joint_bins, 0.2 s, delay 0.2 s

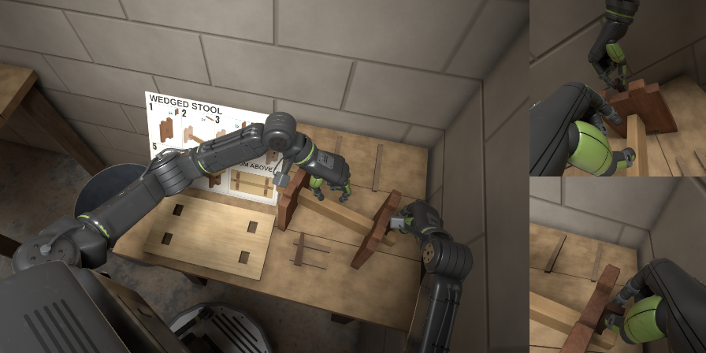R joints 56 34 -38 80 62 -70 19, 625 -188 218, -4 32 -95, 98 22 4, 0, tips 16 38 124, 16 57 125, 6 45 63, -10 43 56, -22 41 51. L joints 63 14 -43 83 69 -76 -7, 546 -37 271, -5 -22 -97, -51 84 -16, 19, tips 15 -23 125, 15 -71 126, 6 -43 74, -10 -40 66, -21 -39 60. Torso joints 475. Base. Camera 203 -159 1036, 33 32 -89, 67 -74 -2

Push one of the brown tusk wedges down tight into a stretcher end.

127 128 128 128 128 129 127 0 128 128 128 128 128 128 128 128 128 128 128 128 128 128 128 128 128 128 128 128 128 128 52 128 128 128 128 128 128 128 128 128 128 128 128 128 128 128 128 128 128 128
